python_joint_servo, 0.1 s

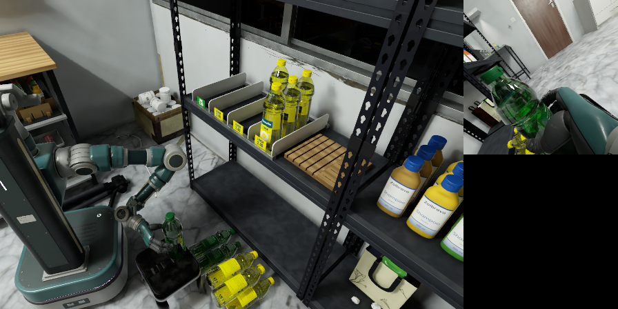R joints 20 81 -127 134 -136 102 127, -144 -432 324, -15 -94 -32, -99 15 2, 76, tips 14 2 124, 20 92 126, 4 93 126, -14 90 122, -27 90 109. Torso joints 139. Base. Camera -889 -469 1360, 74 -22 -64, -27 -96 1
arm.servo_j([0.346, 1.407, -2.217, 2.346, -2.381, 1.772, 2.224])
arm.gripper.move(0.076)
arm.move_thumb(0.014, 0.002, 0.124)
arm.move_index(0.020, 0.092, 0.126)
arm.move_middle(0.004, 0.093, 0.126)
arm.move_ring(-0.014, 0.090, 0.122)
arm.move_little(-0.027, 0.090, 0.109)
torso.move(0.139)
base.move(0.000, 0.000, 0.000)

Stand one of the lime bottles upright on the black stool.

arm.servo_j([0.346, 1.407, -2.217, 2.346, -2.382, 1.771, 2.224])
arm.gripper.move(0.087)
arm.move_thumb(0.015, -0.004, 0.124)
arm.move_index(0.021, 0.097, 0.126)
arm.move_middle(0.004, 0.098, 0.126)
arm.move_ring(-0.013, 0.096, 0.121)
arm.move_little(-0.027, 0.094, 0.107)
